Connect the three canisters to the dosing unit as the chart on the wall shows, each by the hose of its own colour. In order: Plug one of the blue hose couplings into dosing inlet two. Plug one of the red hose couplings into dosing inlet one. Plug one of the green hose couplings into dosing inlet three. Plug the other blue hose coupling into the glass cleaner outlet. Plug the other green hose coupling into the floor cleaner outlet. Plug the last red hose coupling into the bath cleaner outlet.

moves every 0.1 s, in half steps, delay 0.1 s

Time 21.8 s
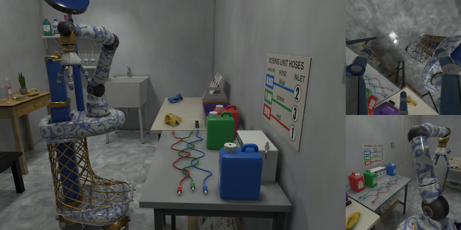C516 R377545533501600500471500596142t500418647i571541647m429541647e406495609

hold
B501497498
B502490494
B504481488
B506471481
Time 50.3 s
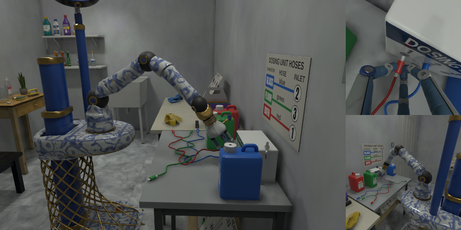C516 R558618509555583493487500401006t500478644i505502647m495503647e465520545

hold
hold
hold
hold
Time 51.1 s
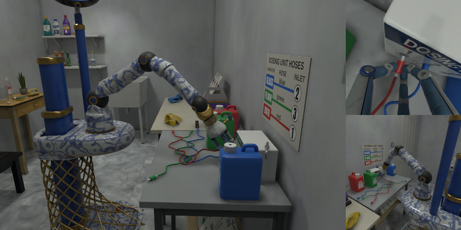C516 R558618508555583492486500401006t500478644i505502647m495503647e465520546

R512500499
R515500500
R516500499t500526487i464480464m535479464
R521500500t500529483i461478457m538477457
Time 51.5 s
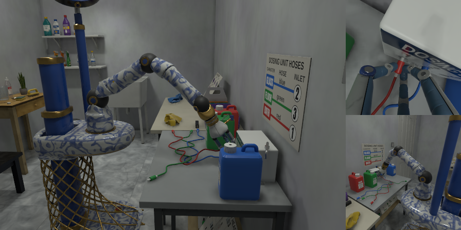C516 R560618508555583493486500401006t500478644i505502647m495503647e466521546

R523500500t500532481i459477451m541476451
R525500499t500533479i458476448m542475448
R525502499
R516500499
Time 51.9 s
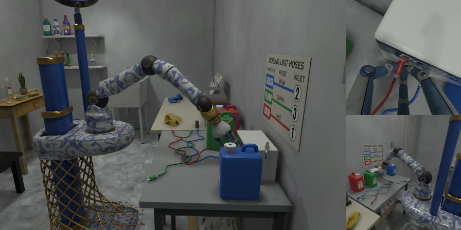C516 R563618508554584493487500401005t500478644i503502647m495503647e468524547

hold
R510500499
R506500498
R500500500
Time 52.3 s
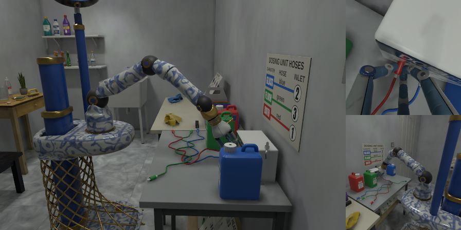C516 R563618508555583493487500401005t500479644i503502647m494503647e468524547

R498500501
R498500501
R498500501
Rt500528484i462478457m539477457
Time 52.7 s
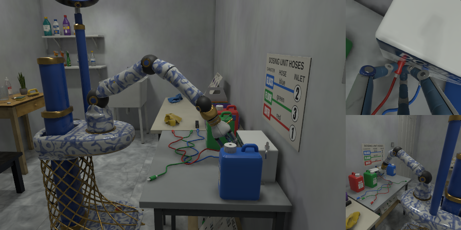C516 R563618508555583492486500401005t500479644i504502647m495503647e468523547

Rt500523488i466481466m535480466
Rt500506497i481489485m520488485
Rt500485500i503502500m498500500
Rt500480499
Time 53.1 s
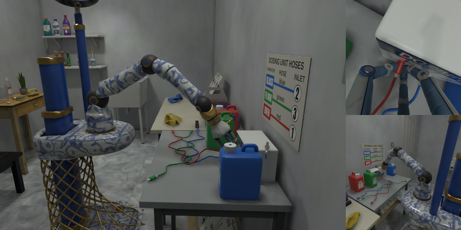C516 R563618508555583492486500401007t500477644i504501647m495503647e467523547

Rt500479498
Rt500493500m500500499
Rt500506502
Rt500511502m500498497
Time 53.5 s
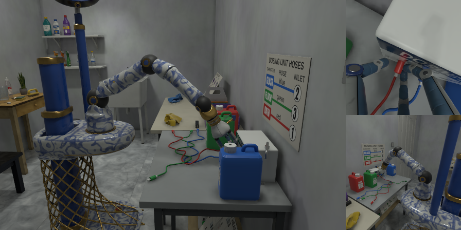C516 R562618508555583492486500401024t500458643i507504647m493505647e467523547

Rt500509501i499501499m500497497
Rm501496497
Rm501495498
Rm502495500
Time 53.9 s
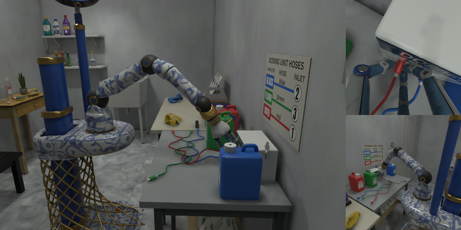C516 R563618508555583492486500401017t500468645i507504646m492505645e467523546

Rm503494501
Rm504494501
R498498501m503495501
R490490501m503496500
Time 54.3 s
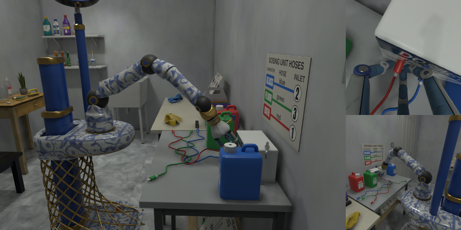C516 R562618508555583492486500401016t500469645i507505647m493503648e467523546

R480478502502504501500i500499500m503497498
R473472501506514507500m501499496
R469474501509522510500t500500501m498503498
R465476500510528512500t500499502i499500500m499503499
